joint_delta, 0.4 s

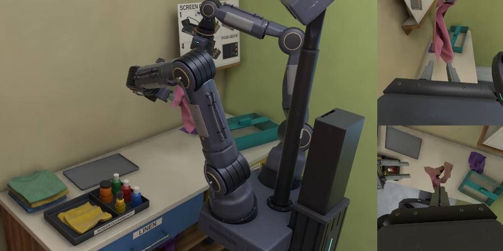R joints -46 22 -18 64 -12 95 7, 455 -70 417, 16 6 -99, 35 -94 0, 2. L joints -9 12 -6 101 47 58 -112, 470 65 322, 22 -84 -50, -97 -12 -22, 33. Torso joints 502. Base. Camera -549 1070 854, 61 -68 -41, -72 -69 7

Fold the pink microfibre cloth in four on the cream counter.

R500500500499500501500498 L656575635496540522457500 B500500500
